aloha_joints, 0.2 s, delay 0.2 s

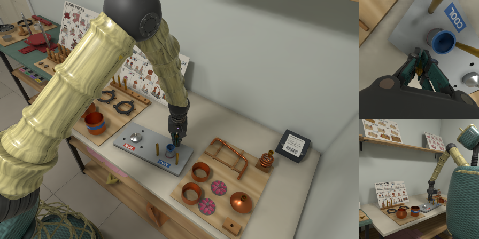R joints 139 19 -9 114 -21 -24 -27, 641 -409 65, 0 1 -100, -45 89 0, 5. Torso joints 589. Base. Camera 30 -694 913, 63 28 -72, 46 -89 5
[2.427, 0.336, -0.153, 1.990, -0.363, -0.411, -0.472, 0.04, 0.589, 0.000, 0.000, 0.000]

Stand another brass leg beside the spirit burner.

[2.426, 0.337, -0.153, 1.991, -0.364, -0.408, -0.472, 0.19, 0.589, 0.000, 0.000, 0.000]
